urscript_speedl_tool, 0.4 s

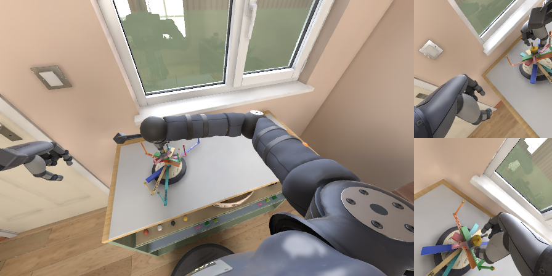R -186 450 377, 0 100 0, -26 0 97, 21, tips 15 22 124, 15 72 125, 6 43 74, -10 40 66, -22 39 60. L -422 355 216, 0 100 2, 11 2 -99, 20, tips 15 -22 125, 15 -72 126, 6 -43 74, -10 -40 66, -21 -39 60. Base. Head -26 46. Camera 625, 0 72 70, 100 0 0

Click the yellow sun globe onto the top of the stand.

speedl(in_tool([-0.184, 0.014, -0.080, 0.00, 0.00, 0.06]), a=5) # right
rq_move(166) # right
set_thumb([0.000, -0.023, 0.000]) # right
set_index([0.000, 0.018, 0.000]) # right
set_middle([0.000, 0.000, 0.000]) # right
set_ring([0.000, 0.000, 0.000]) # right
set_little([0.000, 0.000, 0.000]) # right
speedl(in_tool([0.000, 0.000, -0.001, 0.00, 0.00, 0.00]), a=5) # left
rq_move(201) # left
set_thumb([0.000, 0.000, 0.000]) # left
set_index([0.000, 0.000, 0.000]) # left
set_middle([0.000, 0.000, 0.000]) # left
set_ring([0.000, 0.000, 0.000]) # left
set_little([0.000, 0.000, 0.000]) # left
set_base([0.000, 0.000, 0.000])
set_head([0.00, 0.00])
